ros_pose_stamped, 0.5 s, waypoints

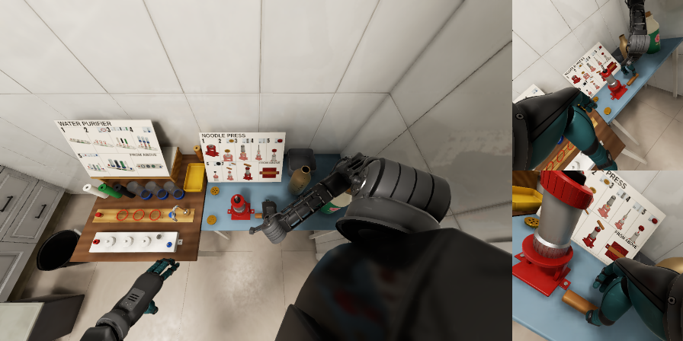R 246 -245 70, 0 0 -100, 51 -86 0, 43, tips 15 18 125, 24 76 126, 7 76 125, -10 40 66. L 386 147 312, 1 0 -100, -24 97 0, 96, tips 15 12 123, 21 -106 124, 4 -106 125, -13 -107 122. Base. Head -60 63. Camera 192 -55 917, 23 -39 -89, -87 -50 0
right_pose: {position: {x: 0.2462, y: -0.2449, z: 0.0701}, orientation: {x: -0.964, y: -0.265, z: 0.000, w: 0.001}}
right_gripper: {position: 0.0432}
right_thumb: {thumb_x: 0.0149, thumb_y: 0.0179, thumb_z: 0.1246}
right_index: {index_x: 0.0241, index_y: 0.0761, index_z: 0.1257}
right_middle: {middle_x: 0.0065, middle_y: 0.0761, middle_z: 0.1249}
right_ring: {ring_x: -0.0101, ring_y: 0.0400, ring_z: 0.0660}
left_pose: {position: {x: 0.3855, y: 0.1468, z: 0.3121}, orientation: {x: -0.120, y: 0.993, z: 0.002, w: 0.003}}
left_gripper: {position: 0.0960}
left_thumb: {thumb_x: 0.0150, thumb_y: 0.0120, thumb_z: 0.1231}
left_index: {index_x: 0.0211, index_y: -0.1057, index_z: 0.1242}
left_middle: {middle_x: 0.0040, middle_y: -0.1062, middle_z: 0.1253}
left_ring: {ring_x: -0.0126, ring_y: -0.1069, ring_z: 0.1215}
base: {forward: 0.0000, left: 0.0000, turn_left: 0.000}
head: {pan: -1.047, tilt: 1.101}

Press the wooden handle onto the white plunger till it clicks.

right_pose: {position: {x: 0.2471, y: -0.2483, z: 0.0394}, orientation: {x: -0.964, y: -0.265, z: 0.000, w: 0.001}}
right_gripper: {position: 0.0375}
right_thumb: {thumb_x: 0.0149, thumb_y: 0.0200, thumb_z: 0.1247}
right_index: {index_x: 0.0241, index_y: 0.0729, index_z: 0.1257}
right_middle: {middle_x: 0.0065, middle_y: 0.0741, middle_z: 0.1249}
right_ring: {ring_x: -0.0101, ring_y: 0.0402, ring_z: 0.0656}
left_pose: {position: {x: 0.3852, y: 0.1467, z: 0.3118}, orientation: {x: -0.120, y: 0.993, z: 0.002, w: 0.003}}
base: {forward: 0.0000, left: 0.0001, turn_left: 0.000}
head: {pan: -1.045, tilt: 1.101}
